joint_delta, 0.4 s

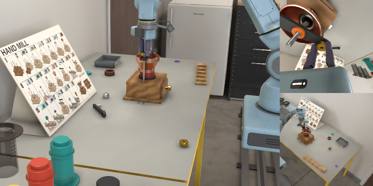R joints 17 28 34 99 -36 68 -43, 550 63 949, 0 0 -100, -74 67 1, 24. Torso joints 427. Base. Camera 230 1432 1312, 23 -91 -35, -97 -25 2

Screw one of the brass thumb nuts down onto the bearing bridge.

R412496386473554500954476 B500500500
